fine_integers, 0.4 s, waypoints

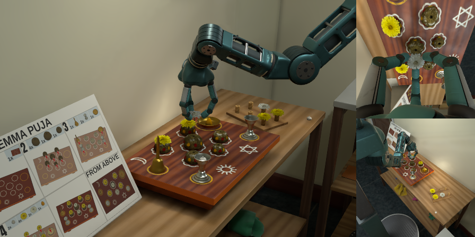R 503 289 173, 0 0 -100, -82 58 0, 34, tips 0 -24 152, 22 13 152, -23 13 152. Base. Camera -166 1531 763, 46 -79 -40, -86 -51 3
50297,28920,17305,14446,-27887,42,3366,0,-2394,15236,2198,1269,15230,-2257,1303,15211,0,0,0

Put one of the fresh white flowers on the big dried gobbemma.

50264,29425,16687,14462,-27906,-33,1902,0,-2081,15128,1831,1046,15109,-1908,1175,15102,0,0,-5
